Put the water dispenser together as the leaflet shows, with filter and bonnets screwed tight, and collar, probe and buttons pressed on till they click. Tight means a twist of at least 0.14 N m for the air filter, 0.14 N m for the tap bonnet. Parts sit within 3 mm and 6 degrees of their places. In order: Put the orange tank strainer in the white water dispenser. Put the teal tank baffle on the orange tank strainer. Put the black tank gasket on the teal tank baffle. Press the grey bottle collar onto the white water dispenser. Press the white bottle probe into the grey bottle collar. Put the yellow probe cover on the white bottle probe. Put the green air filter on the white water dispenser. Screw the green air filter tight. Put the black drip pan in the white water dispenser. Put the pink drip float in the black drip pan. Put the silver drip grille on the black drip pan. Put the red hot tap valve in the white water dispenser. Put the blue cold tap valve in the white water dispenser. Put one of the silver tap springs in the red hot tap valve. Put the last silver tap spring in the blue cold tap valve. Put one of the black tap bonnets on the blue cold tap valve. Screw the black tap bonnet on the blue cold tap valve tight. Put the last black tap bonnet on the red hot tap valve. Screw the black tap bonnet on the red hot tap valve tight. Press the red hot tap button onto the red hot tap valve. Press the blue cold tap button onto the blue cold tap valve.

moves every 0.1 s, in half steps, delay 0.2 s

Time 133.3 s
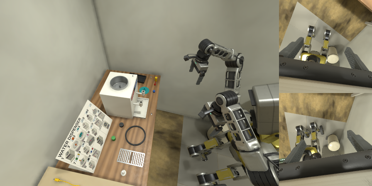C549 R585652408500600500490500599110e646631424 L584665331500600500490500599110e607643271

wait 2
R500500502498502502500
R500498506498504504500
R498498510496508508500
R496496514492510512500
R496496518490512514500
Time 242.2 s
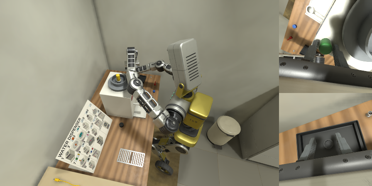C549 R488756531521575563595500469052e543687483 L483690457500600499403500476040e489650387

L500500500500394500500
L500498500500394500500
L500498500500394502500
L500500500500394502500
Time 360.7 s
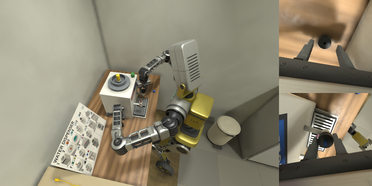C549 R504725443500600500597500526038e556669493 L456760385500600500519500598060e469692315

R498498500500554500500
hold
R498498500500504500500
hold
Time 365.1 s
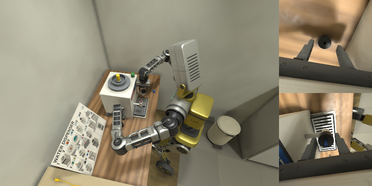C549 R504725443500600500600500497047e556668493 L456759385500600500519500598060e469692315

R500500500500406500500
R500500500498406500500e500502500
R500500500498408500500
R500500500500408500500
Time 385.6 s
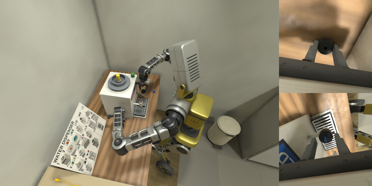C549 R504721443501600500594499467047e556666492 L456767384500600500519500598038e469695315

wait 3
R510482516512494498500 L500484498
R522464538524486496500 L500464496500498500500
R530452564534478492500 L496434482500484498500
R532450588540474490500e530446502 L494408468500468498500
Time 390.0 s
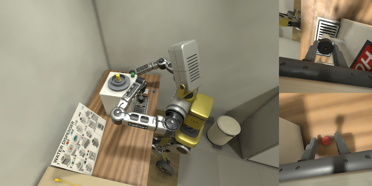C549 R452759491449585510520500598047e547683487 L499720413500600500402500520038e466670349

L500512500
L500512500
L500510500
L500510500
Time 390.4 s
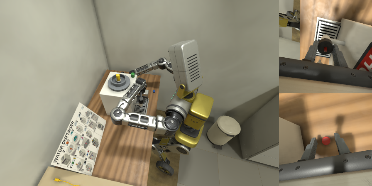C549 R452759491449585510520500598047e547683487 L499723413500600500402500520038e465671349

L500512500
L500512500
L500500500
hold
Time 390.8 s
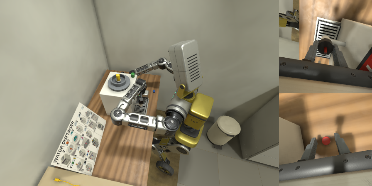C549 R452759491449585510520500598047e547683487 L499724413500600500402500520038e465672349

hold
hold
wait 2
L500500500500544500500
L498500500500588498500
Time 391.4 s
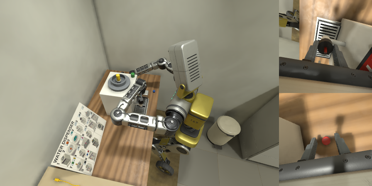C549 R452759491449585510520500598047e547683487 L499724413500600500402500520038e465672349

L498500500500602498500
L498500500500604500500
L498500500500604500500
L498500502500604498500
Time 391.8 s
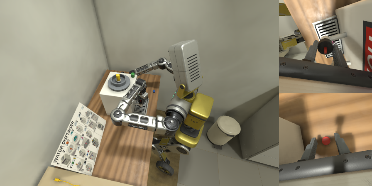C549 R452759491449585510520500598047e547683487 L499724413500600500432500573038e465673349

L498500502500604500500
L500500502500604500500
L500502502500606500500e500502502
L500502502500606500500
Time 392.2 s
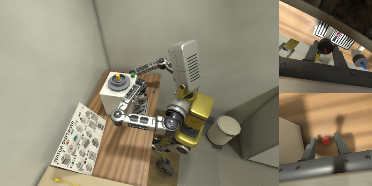C549 R452759491449585510520500598047e547683487 L499724413501600500505500600038e465675349

L500502502500604500500
L500502502502604498500
L500502502502604498500
L500502502500604498500
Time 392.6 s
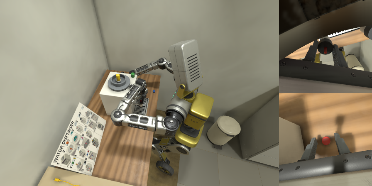C549 R452759491449585510520500598047e547683486 L499724413500600499575500566038e465676350

L500502502502606498500
L500502502502598498514
L500502500502558498509
L500500498500512498500
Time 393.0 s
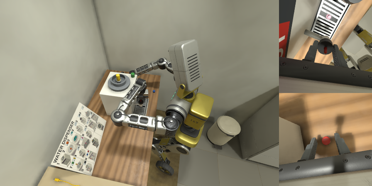C549 R452759491449585510520500598047e547683486 L499724413500600499600500492040e465677350

L500500498500460500500e500494498
L500500500500420500500
L500500500500404500500
L500500500500402500500
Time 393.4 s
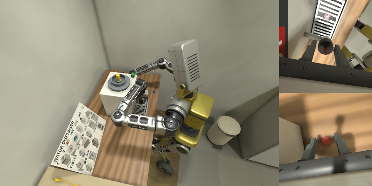C549 R452759491449585510520500598047e547683486 L499725413501600500600499498047e465677350

L500500500500402500500
L500500500498402500500e500490500
L500500500498402500500
L502500500500402500500
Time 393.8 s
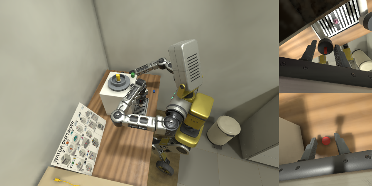C549 R452759491449585510520500598047e547683486 L499725413501600500575500567047e465677349

L502500500500402500500
L500500500500402500500
L500500500500402500500
L500500500500402500500e502490502
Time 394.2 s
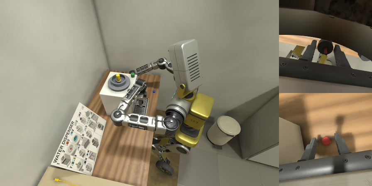C549 R452759491449585510520500598047e547683486 L499725413501600500509500600047e465675349

L500500500498402500500
L500498500498402500500
L500500500500402500500
L500500500500400502500
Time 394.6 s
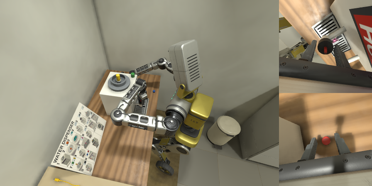C549 R452759491449585510520500598047e547683487 L499725413501600499439501579047e465674349

L500500500500400502500
L500500500500410500482
L498500500500444500500
L500500500500488500500
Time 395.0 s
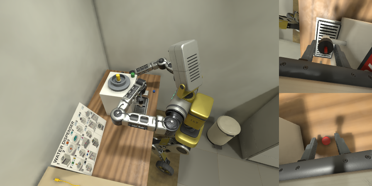C549 R452759491449585510520500598047e547683487 L499724413500600500401500516047e465673349

L500500500500540500500
L500500500500580500500e500498500
L500500500500596498500
L500500500500598498500
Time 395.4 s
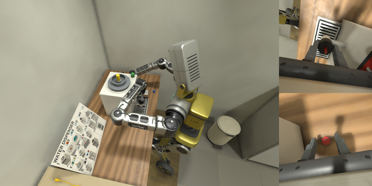C549 R452759491449585510520500598047e547683487 L499724413500600500402500522038e465673349

L500500500500598500500
L500500500500598498500
L500500500500598498500
L500500500500600500500
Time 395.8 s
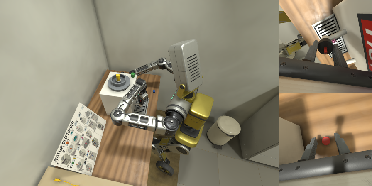C549 R452759491449585510520500598047e547683487 L499725413500600499443501582038e465674350

L500500500500600500500
L500500500500598498500
L500500500500598498500
L500500502500598500500
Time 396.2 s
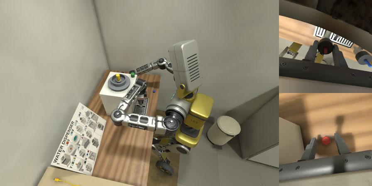C549 R452759491449585510520500598047e547683487 L499725413500600500515500599038e465676350

L500500502500600500500e500500502
L500500502502600498500
L500500502502598498500
L500500502500598498500
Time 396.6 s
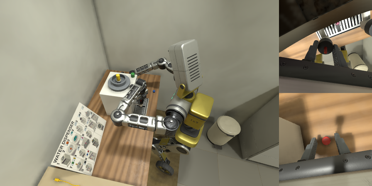C549 R452759491449585510520500598047e547683486 L499725413500600499579500561038e465676350

L500500502500598498500
L500500502502592498500
L500500502502558498500
hold
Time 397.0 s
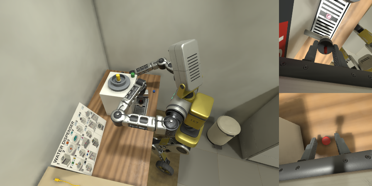C549 R452759491449585510520500598047e547683486 L499725413500600499600500491038e465677350

hold
hold
L500500502500498498514
L500500502500490498509
L500500502500456498500
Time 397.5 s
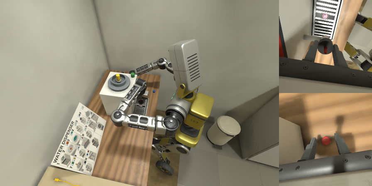C549 R452759491449585510520500598047e547683486 L499725413500600499597500475038e465678350

L502500500500420500500
Re498500500 L500500498500404500500e500490496
L500500500500402500500
L500500500500402500500
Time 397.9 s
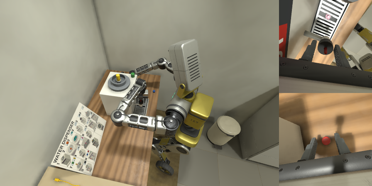C549 R452759491449585510520500598047e547683486 L499725413500600499600500507047e465678350

L500500500500402500500
L500500500500402500500
L500500500500402500500
L500500500500402500500
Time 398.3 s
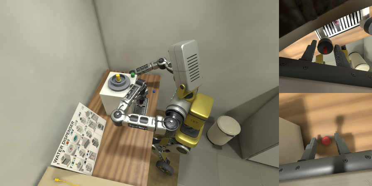C549 R452759491449585510520500598047e547683486 L499725413500600500568500573047e465676350

L500500500500402500500
L500500500500402500500
L500500500498400500500e500490500
L500500500498400500500
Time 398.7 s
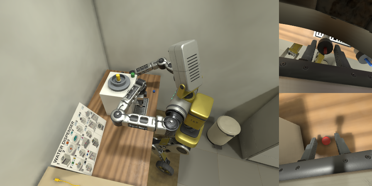C549 R452759491449585510520500598047e547683486 L499725413500600500500500600047e465676349

L500500500500402500500
L500500500500402500500
L500500500500402500500
L500500500500402502500
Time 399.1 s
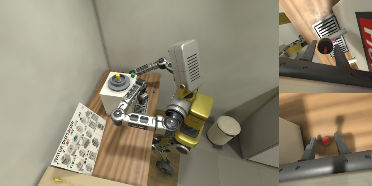C549 R452759491449585510520500598047e547683486 L499725413501600499431501573047e465674349

L500500500500410502482e500488498
L500500500500444500500
L500500500500488500500
L500500500500538500500
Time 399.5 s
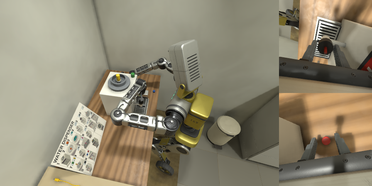C549 R452759491449585510520500598047e547683486 L499725413500600500400500508038e465673349

L500500500500580498500
L500500500500596498500
L500500500500598500500
L500500500500598500500
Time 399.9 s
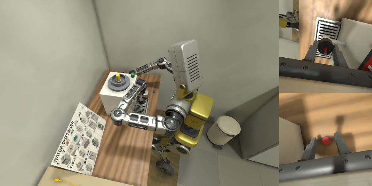C549 R452759491449585510520500598047e547683486 L499725413500600500405500531038e465673349

L500500500500600498500
L500500500500600498500
L500500500500598500500
L500500500500598500500
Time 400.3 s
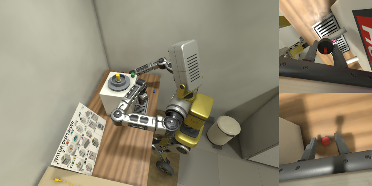C549 R452759491449585510520500598047e547683486 L499725413500600500452500588038e465675349

L500500500500598498500
L500500500500598500500e500498500
L500500502500600500500
L500500502500600500500
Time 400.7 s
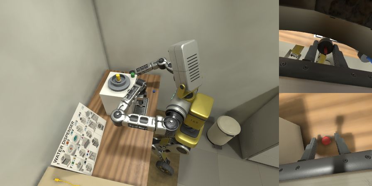C549 R452759491449585510520500598047e547683486 L499725413501600500524500597038e465676350

L500500502502598498500
L500500502502598498500
L500500502502600500500
L500500502502600500500
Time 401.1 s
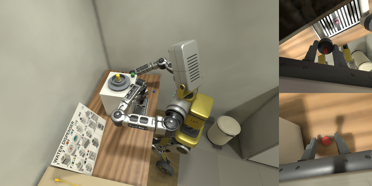C549 R452759491449585510520500598047e547683486 L499725413501600499584500554038e465677350

L500500502500592498500
L500500502500556498500
hold
L500498502502502498500
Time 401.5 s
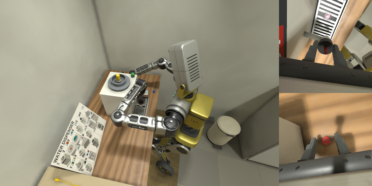C549 R452759491449585510520500598047e547683486 L499725413500600499598500478038e465678350

hold
L500498502500500500514
L500498502500498500509
L500500500500490498500
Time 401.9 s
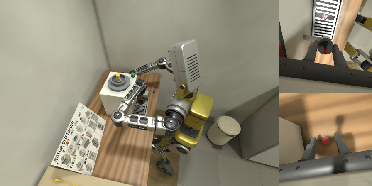C549 R452759491449585510520500598047e547683486 L499725413500600500597500475038e465678350

L500502498500456498500
L500502500500420500500e500492498
L500500500500404500500
L500498500500402500500
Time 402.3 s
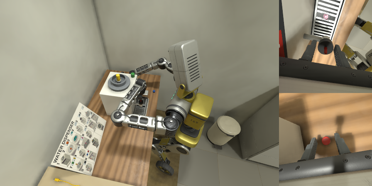C549 R452759491449585510520500598047e547683486 L499725413501600500599499489047e465678350

L500500500500402500500
L502500500498402500500
L502500500498402500500
L500500500500402500500
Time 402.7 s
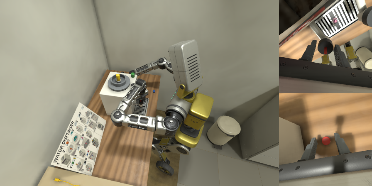C549 R452759491449585510520500598047e547683486 L499725413501600500581500559047e465677349

L498500500500402500500
L500500500500402500500
L500500500500402500500e500490498
L500500500500402500500
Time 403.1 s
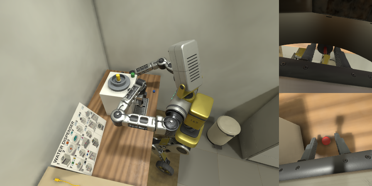C549 R452759491449585510520500598047e547683486 L499725413501600500518500598047e465676350

L500500500498402500500
L500500500498402500500
L500500500500402502500
L500500498500402502500
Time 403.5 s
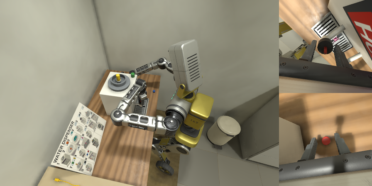C549 R452759491449585510520500598047e547683486 L499725413501600499439501579047e465674350

L500500500500402500500
L500500500500408500482e500492498
L500500500500444500500
L500500500500488500500
